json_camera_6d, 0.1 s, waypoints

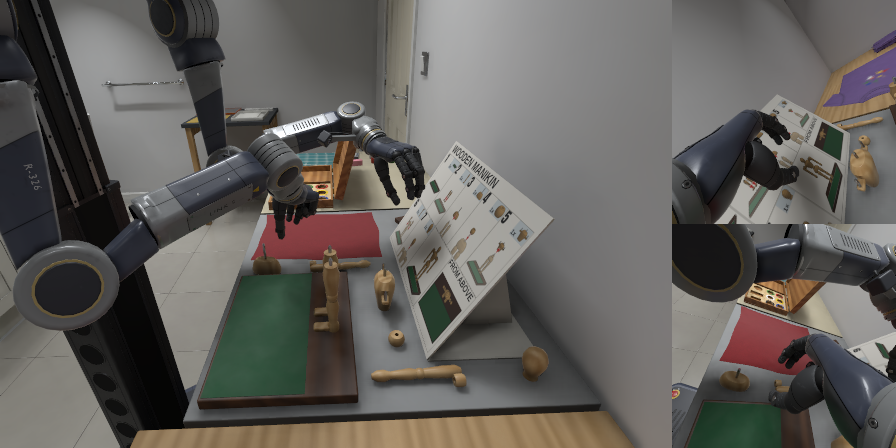R -104 2 771, -14 79 60, 30 -54 78, 44, tips 15 17 125, 24 76 125, 6 76 125, -10 40 66, -22 39 60. L 138 -58 729, 31 95 -2, -44 16 88, 43, tips 15 -18 124, 24 -75 126, 6 -76 125, -10 -40 66, -21 -39 60. Base. Camera 491, -3 -89 -46
{"right": {"position": [-0.104, 0.002, 0.771], "rotation": [-0.943, -0.289, 0.162, 0.301, -0.543, 0.784], "gripper": 0.044, "thumb": [0.015, 0.017, 0.125], "index": [0.024, 0.076, 0.125], "middle": [0.006, 0.076, 0.125], "ring": [-0.010, 0.040, 0.066], "little": [-0.022, 0.039, 0.060]}, "left": {"position": [0.138, -0.058, 0.729], "rotation": [-0.843, 0.267, -0.466, -0.438, 0.162, 0.884], "gripper": 0.043, "thumb": [0.015, -0.018, 0.124], "index": [0.024, -0.075, 0.126], "middle": [0.006, -0.076, 0.125], "ring": [-0.010, -0.040, 0.066], "little": [-0.021, -0.039, 0.060]}, "base": [0.000, 0.000, 0.000]}

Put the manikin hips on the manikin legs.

{"right": {"position": [-0.148, 0.026, 0.815], "rotation": [-0.966, -0.253, 0.049, 0.165, -0.464, 0.870], "gripper": 0.044, "thumb": [0.015, 0.017, 0.125], "index": [0.024, 0.076, 0.125], "middle": [0.006, 0.076, 0.126], "ring": [-0.010, 0.040, 0.066], "little": [-0.021, 0.039, 0.060]}, "left": {"position": [0.126, -0.050, 0.755], "rotation": [-0.906, 0.216, -0.364, -0.328, 0.183, 0.927], "gripper": 0.043, "thumb": [0.015, -0.018, 0.124], "index": [0.024, -0.075, 0.126], "middle": [0.006, -0.076, 0.125], "ring": [-0.010, -0.041, 0.066], "little": [-0.021, -0.039, 0.060]}, "base": [0.000, 0.000, -0.001]}
